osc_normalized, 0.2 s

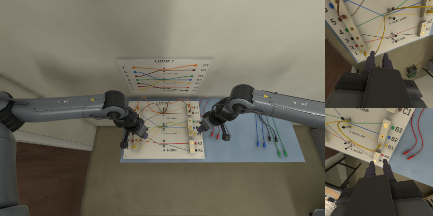R 367 -205 177, -14 21 -97, 44 -86 -25, 26. L 338 99 176, -14 -20 -97, -45 -86 25, 26. Base. Head 0 69. Camera 216 0 862, 36 0 -93, 0 -100 0

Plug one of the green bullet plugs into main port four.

[-0.011, 0.020, 0.009, -0.217, 0.232, -0.198, 0.46, 0.054, -0.157, 0.008, 0.216, 0.242, 0.197, 0.46, 0.000, 0.000, 0.000, 0.000, 0.000]
